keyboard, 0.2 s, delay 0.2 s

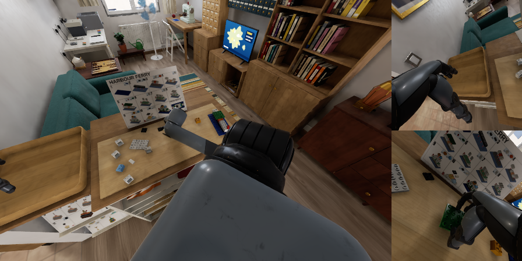R -147 610 504, -1 100 1, -47 -1 88, 29, tips 17 15 108, 27 78 109, 6 44 66, -13 42 58. L -519 345 125, 0 100 0, 85 0 -53, 96, tips 17 13 122, 29 -106 123, 6 -107 125, -18 -107 121. Base. Head -58 51. Camera 657, 0 78 63, 100 0 0

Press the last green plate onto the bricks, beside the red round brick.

R> d39 r9 w17 q10 x15
